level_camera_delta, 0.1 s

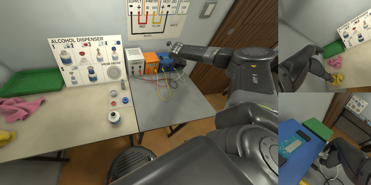R 301 459 614, -8 98 18, 92 1 40, 15, tips 15 25 124, 15 68 126, 6 44 74, -10 40 66, -22 39 60. L -524 33 162, 0 100 0, 40 0 -92, 96, tips 15 12 123, 21 -106 124, 4 -106 125, -13 -107 122, -28 -104 102. Base. Head -24 48. Camera 512, 2 79 61, 100 -3 0

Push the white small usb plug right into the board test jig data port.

R500503500501500500500t500500500i500500500m500500500r500500500l500500500 L500500500500500500500 B500500500
